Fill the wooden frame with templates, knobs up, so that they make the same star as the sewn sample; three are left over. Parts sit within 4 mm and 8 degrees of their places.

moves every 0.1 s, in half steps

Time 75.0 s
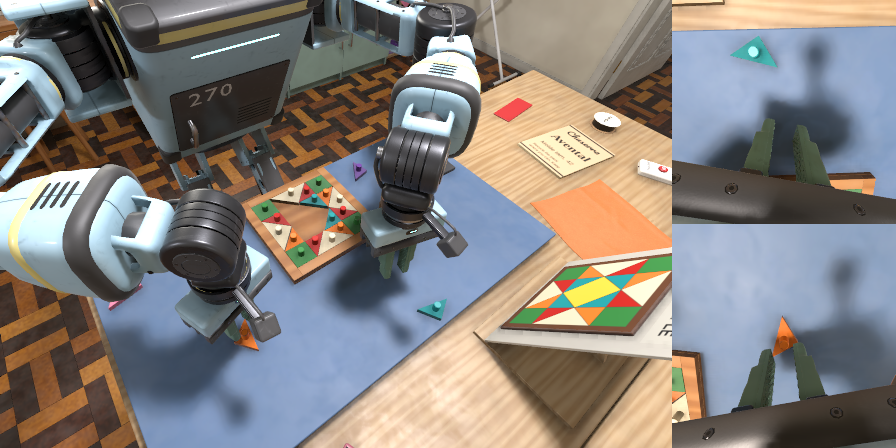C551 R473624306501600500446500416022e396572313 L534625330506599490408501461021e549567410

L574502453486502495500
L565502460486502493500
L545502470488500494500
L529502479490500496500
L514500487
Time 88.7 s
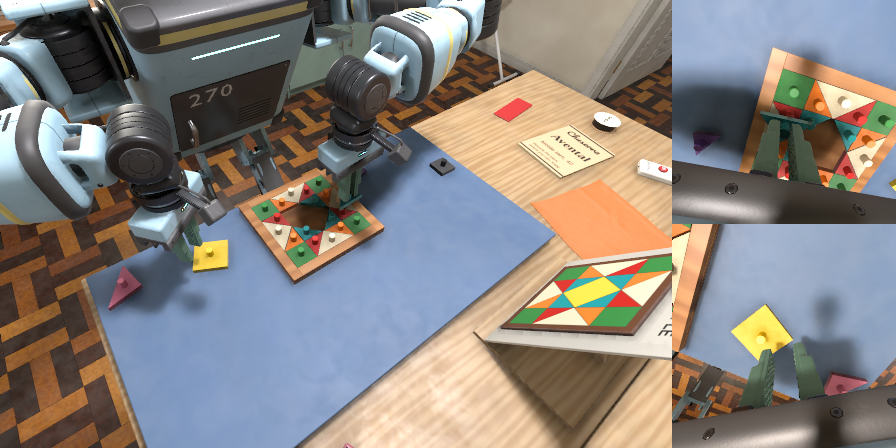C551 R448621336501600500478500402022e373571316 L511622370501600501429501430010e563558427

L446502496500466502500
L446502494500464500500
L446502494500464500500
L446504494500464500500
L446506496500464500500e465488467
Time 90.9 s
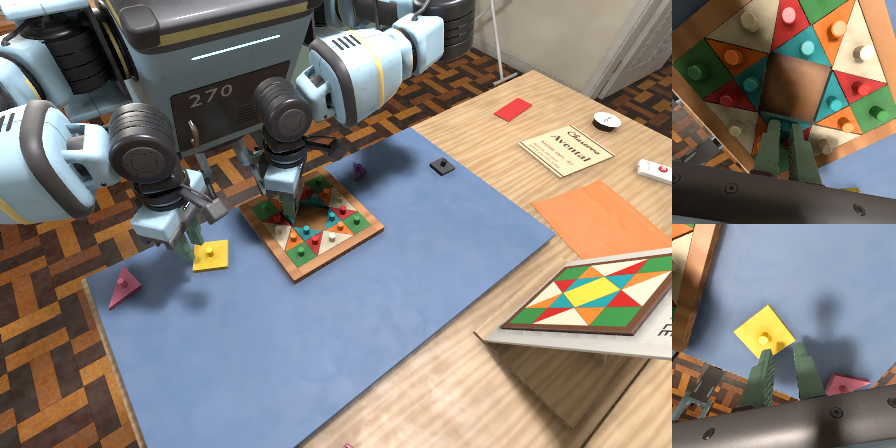C551 R448622337501600500478500402022e374571316 L486631367501600500487500401010e547558410

R502500504 L496508500
R502500504
R502500504 L500502500502500500511
R502502504
R502502504
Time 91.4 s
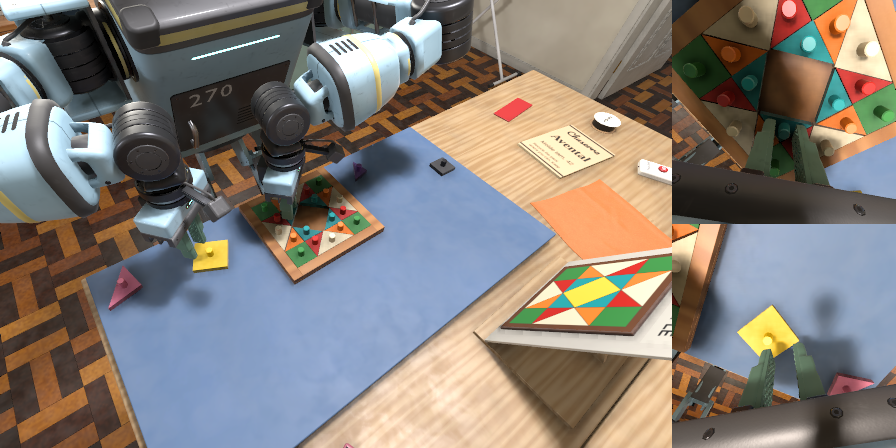C551 R449622338501600500478500402022e375571316 L485632367501600501487501401021e547559409

R502502504
R502500504
R502500504
R502500504 L500488500
R502502506 L500464500
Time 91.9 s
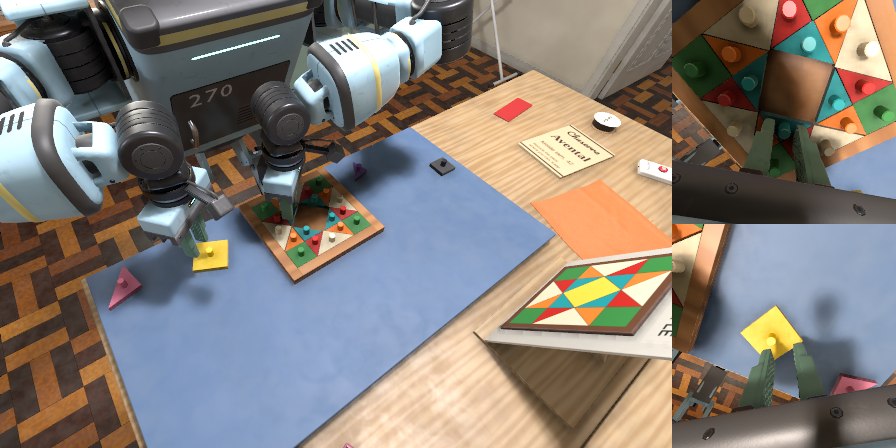C551 R449622339501600500478500402022e376571315 L485631367501600501487501401021e547559409

R502502506 L508456508
R502502504 L523470519
R506504508 L541482534
R511508516 L560480550e552480558
R509508516 L572478557500500500540e561480574
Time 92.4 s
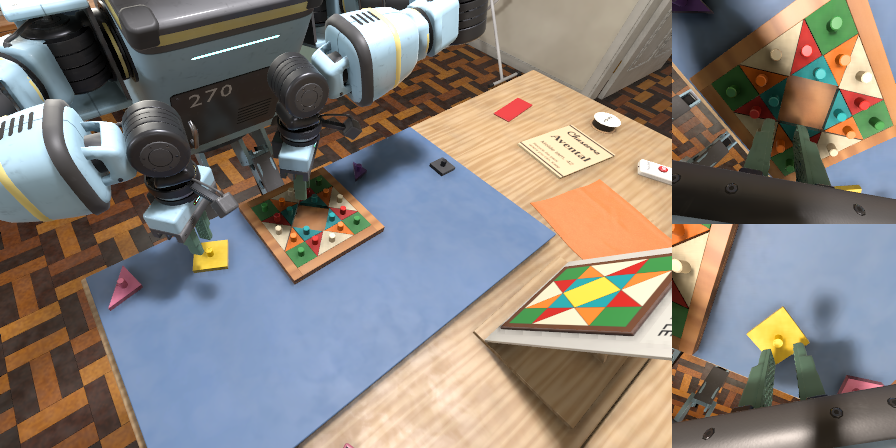C551 R451623341501600500478500402022e378572315 L493623374501600501487501401021e555554418

L574478561500500500540e561486582
R500502502 L572480561500500500540e557494586
Re502494500 L572478561500500500540e551494590
L574480559502500500540e545498592
L574480559502500498537e542500597
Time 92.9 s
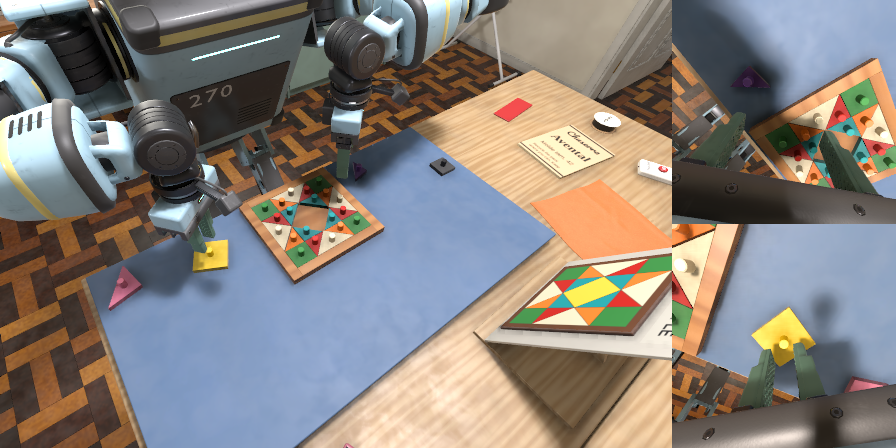C551 R451624342501600500478500402022e379571315 L513617391500600500487500401087e569551442

L574484561e536504601
L572482559e528506601
L568484557500500500500e520510599
L560486550
L547490538
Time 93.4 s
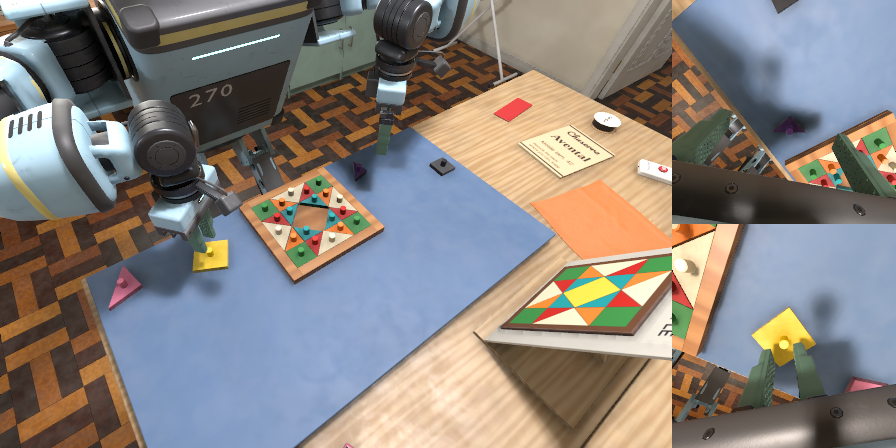C551 R451624342501600500478500402022e379571315 L532612406500600500487500401110e576554469

L533494527
L519498515
L508500506
hold
L500500500
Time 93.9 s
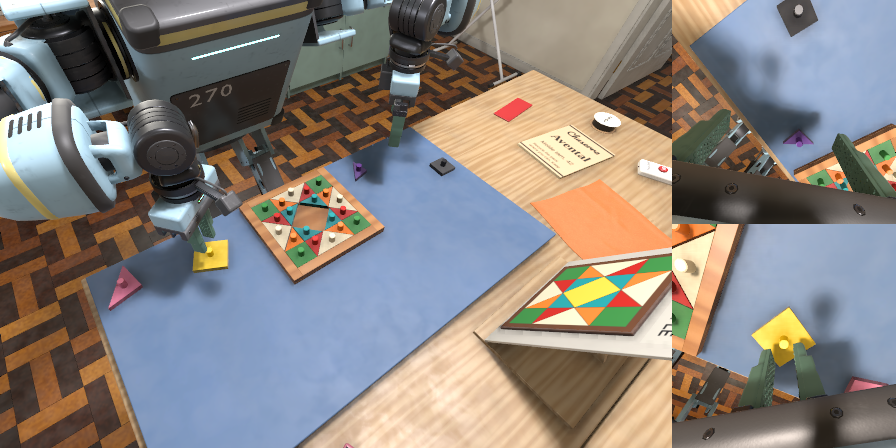C551 R451624342501600500478500402022e379571315 L536612410500600501487501401110e577556476

hold
R500510500
R500526500
R500534500498500502500
R500530500
R500520500500500500500
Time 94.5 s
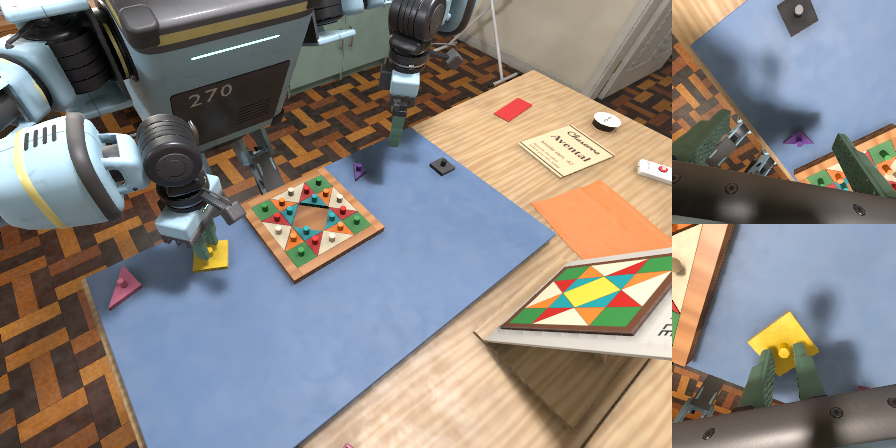C551 R451630342500600499478499402022e380574315 L536612410501600501487501401110e577556476

R500512500
hold
hold
R500500500500500500478
hold
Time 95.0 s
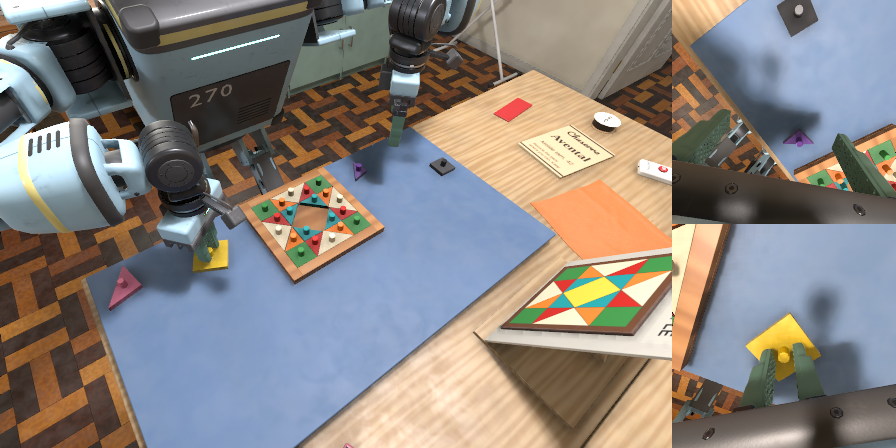C551 R451631342500600500478500402013e380575315 L536611410501600501487501401110e577556476

hold
hold
R500496500
R502476500
R506454504500502500500
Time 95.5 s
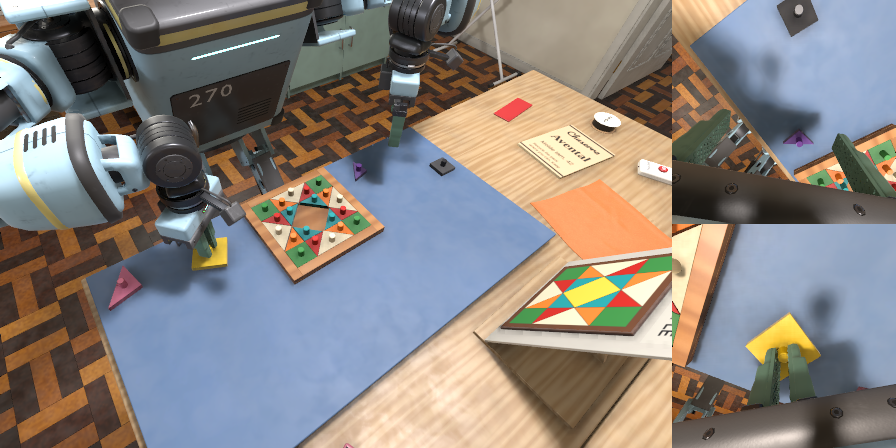C551 R452628342501600500478500402011e380574315 L536611410501600501487501401110e577556476

R522450511500506500500
R541460520500510500500
R563474534500514500500e586478495
R582486543500516500500e602484496
R590496549500516500500e612488504
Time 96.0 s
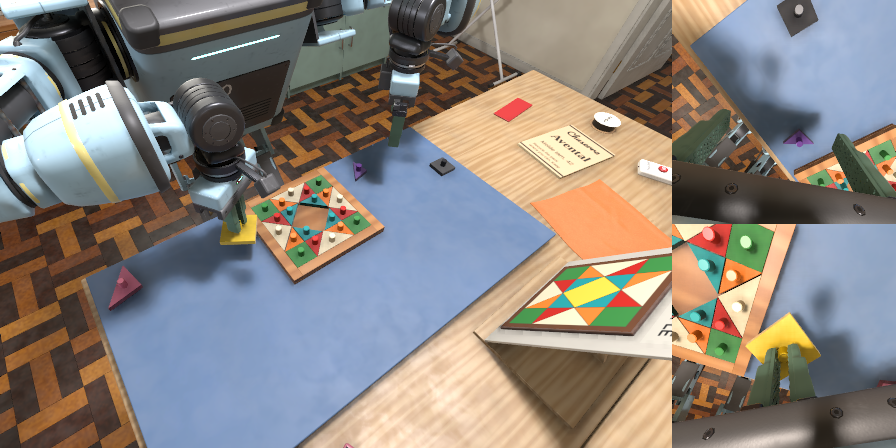C551 R467620351500600500467500406011e397568313 L536611410501600501487501401110e577556475

R590500549500516500500
R590504549500516500500
R588506549500516498500
R578508541500516498500
R563508532500516498500
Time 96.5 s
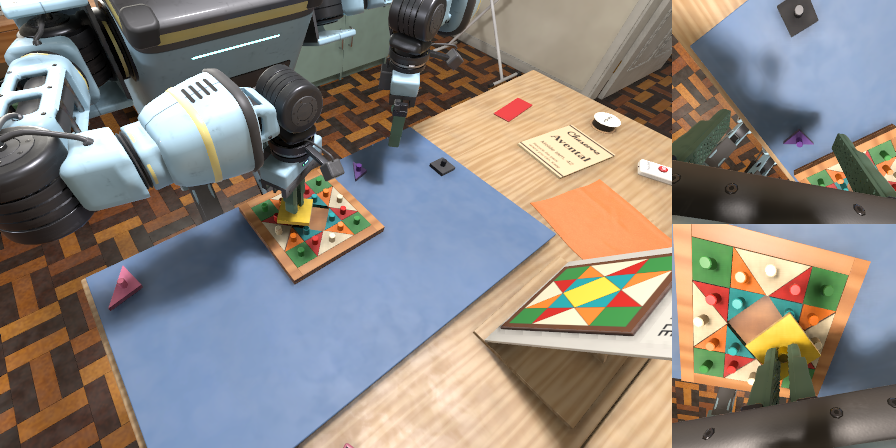C551 R490621363500600500453500412011e425568319 L537612410501600501487501401110e577556475

R543508522500512498500
R527506515500508498500
R512504508500506500500
hold
hold
hold
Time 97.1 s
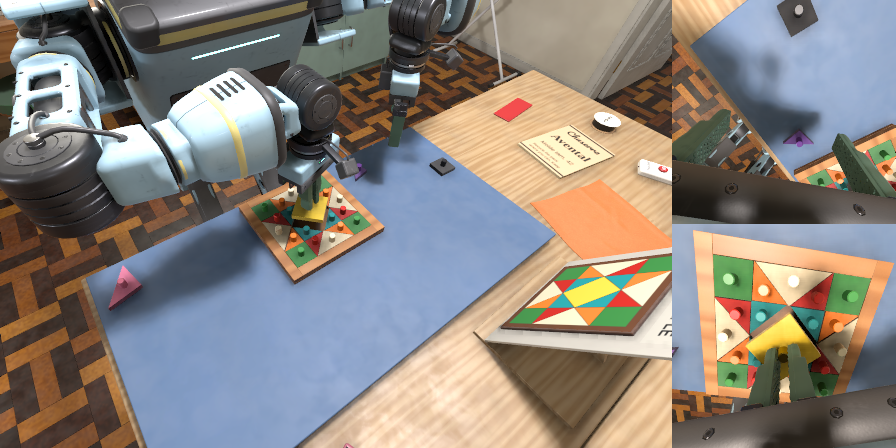C551 R495622366500600500447500415011e432569322 L536611410501600501487501401110e577556476

R500514498502498498500
R500530498e494510496
R500532500
R500524500
R500516500
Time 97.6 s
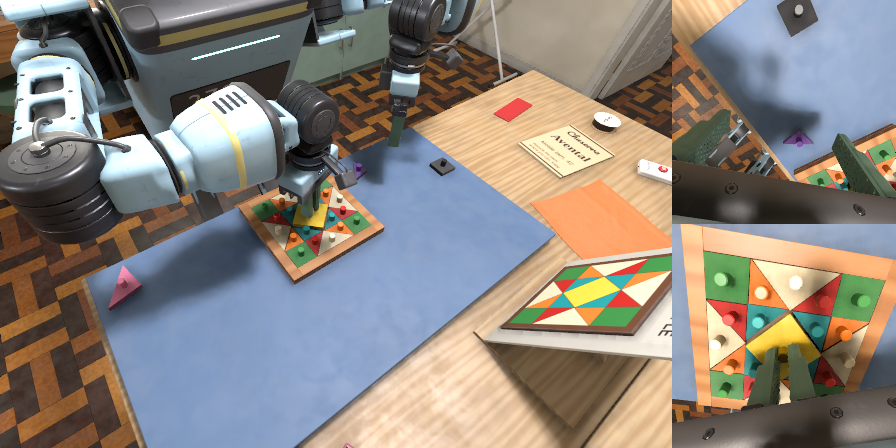C551 R495628366501600501448501414011e431571322 L536611410501600501487501401110e577556476

R500510500
R500506500
R500504500500500500511
hold
hold
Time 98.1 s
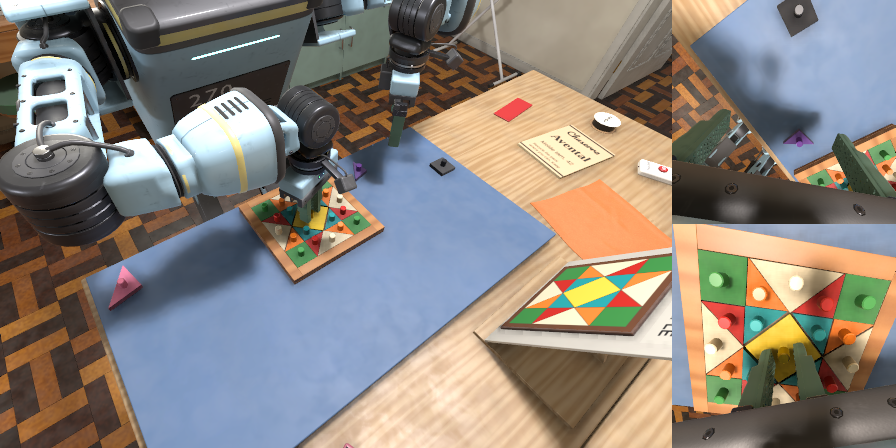C551 R495630365501600501448501415022e431572322 L536611410501600501487501401110e577556476

hold
R500496500
R500476500
R498456498
R485460485
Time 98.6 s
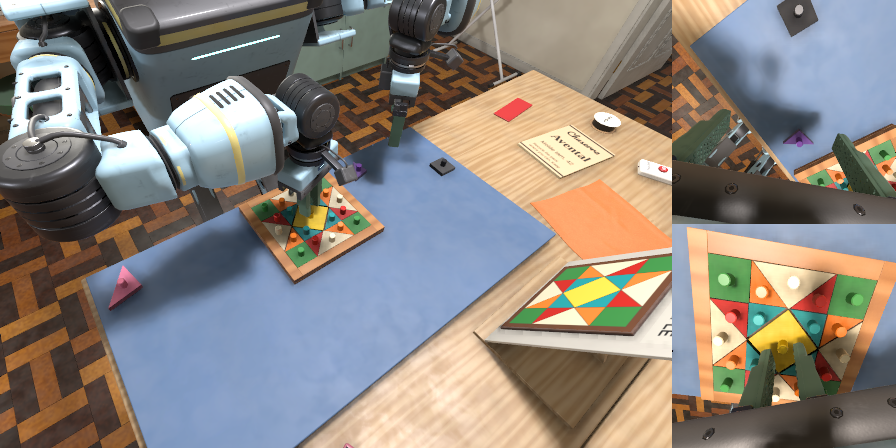C551 R494624365501600501448501414022e431570321 L536611410501600501487501401110e577556476

R469474467
R450480448
R435474432500500500540
R431472429500500500540
R431474427500502502540
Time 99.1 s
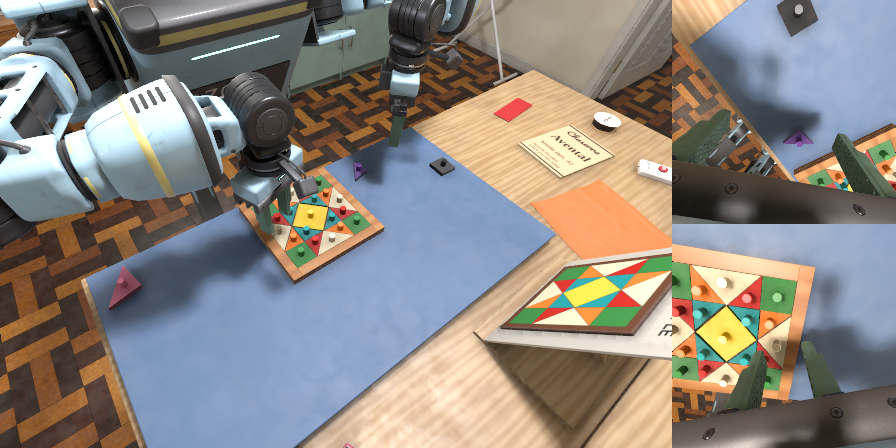C551 R479617349501600500448501415046e412567315 L536611410501600501487501401110e577556476

R429476427500502502540e403488488
R429476427500500500540e404490494
R429478427500500500540e408496499
R433480428500500502528e420494505
R439482434
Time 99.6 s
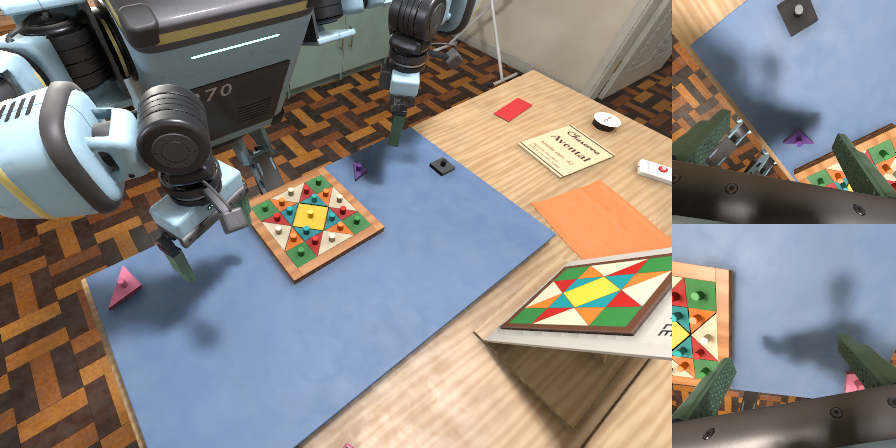C551 R461611329501600500448501415110e387565314 L536611410501600501487501401110e577555476

R448486444
R460492459
R477494475498502500500
R489498486
hold
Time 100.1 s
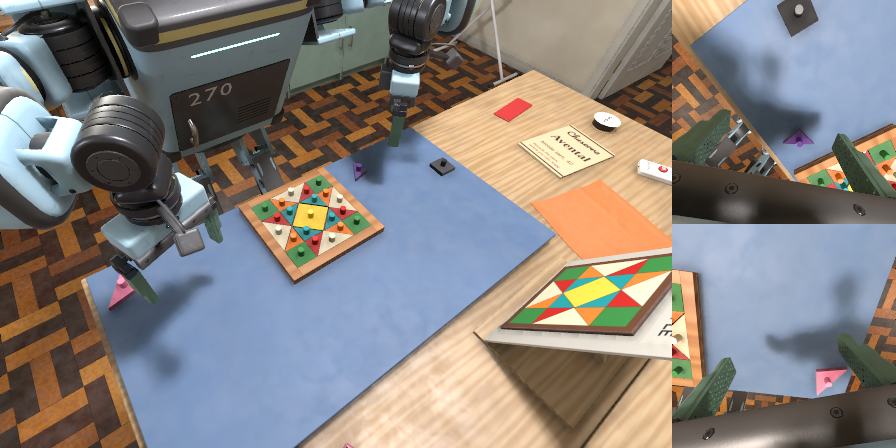C551 R453609321501600500447500415110e377566316 L536612410500600501487501401110e577555476

hold
hold
hold
hold
hold
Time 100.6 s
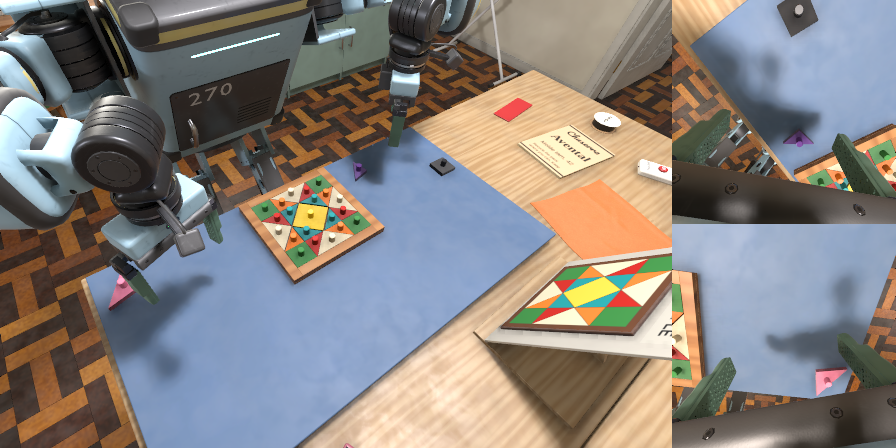C551 R453610321501600500447500415110e377566316 L536611410501600501487501401110e577555476

hold
hold
hold
hold
hold
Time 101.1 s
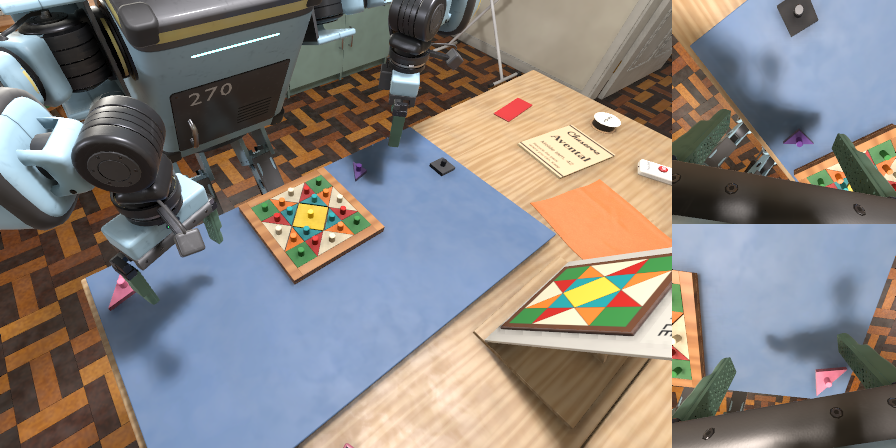C551 R453610321501600500447500415110e377566316 L536611410501600501487501401110e577555476

done
